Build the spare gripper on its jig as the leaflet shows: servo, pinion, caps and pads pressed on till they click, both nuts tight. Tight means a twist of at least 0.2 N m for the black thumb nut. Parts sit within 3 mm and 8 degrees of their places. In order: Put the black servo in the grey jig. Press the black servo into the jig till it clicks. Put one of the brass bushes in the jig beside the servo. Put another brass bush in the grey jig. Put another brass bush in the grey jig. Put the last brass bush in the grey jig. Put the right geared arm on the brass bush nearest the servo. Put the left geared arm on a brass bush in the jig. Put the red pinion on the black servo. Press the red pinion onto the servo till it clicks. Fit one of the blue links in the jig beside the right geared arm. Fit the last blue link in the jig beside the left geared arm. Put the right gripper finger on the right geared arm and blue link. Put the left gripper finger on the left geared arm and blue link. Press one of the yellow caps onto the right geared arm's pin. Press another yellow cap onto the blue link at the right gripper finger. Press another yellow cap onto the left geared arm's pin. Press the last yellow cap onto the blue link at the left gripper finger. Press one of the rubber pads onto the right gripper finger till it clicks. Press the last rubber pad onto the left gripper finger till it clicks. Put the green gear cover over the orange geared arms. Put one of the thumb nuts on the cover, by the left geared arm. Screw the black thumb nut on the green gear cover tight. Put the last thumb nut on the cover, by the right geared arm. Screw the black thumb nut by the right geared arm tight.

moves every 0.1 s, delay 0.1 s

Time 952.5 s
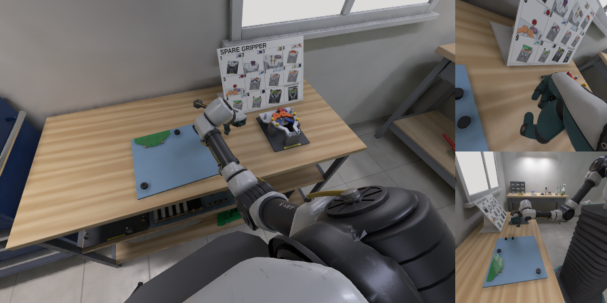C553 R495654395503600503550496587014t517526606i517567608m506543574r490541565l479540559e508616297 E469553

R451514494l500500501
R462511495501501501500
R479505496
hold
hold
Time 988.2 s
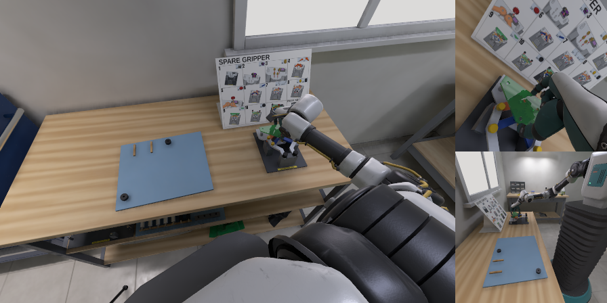C553 R549647389504600501481500598040t515510624i515585625m506545563r490543556l478541551e587596292 E469553

R499504500
R499504499
R499504499
R499505499
hold
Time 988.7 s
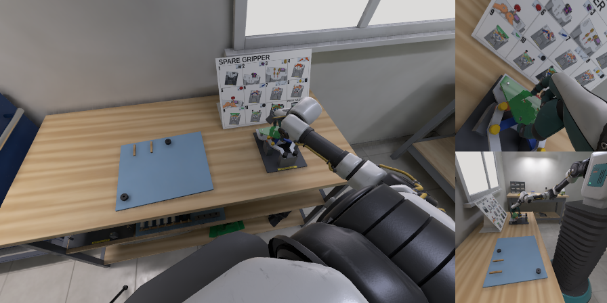C553 R548650389504600501481500598040t515510624i515585625m506545563r490543556l478541551e585599291 E469553

R499501500
hold
R499499499
hold
Rt500514499i501486500
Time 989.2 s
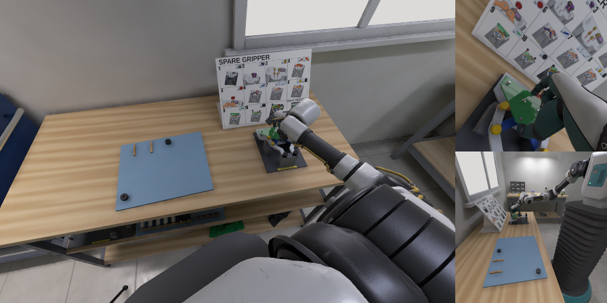C553 R548651389504600501481500598040t515509624i515585625m506545563r490543556l478541551e585600291 E469553

Rt500505500i500495500
R500500499t500499500i500501500
Rt500497500i500503500
R499497499t500495500i500504500
R499488499
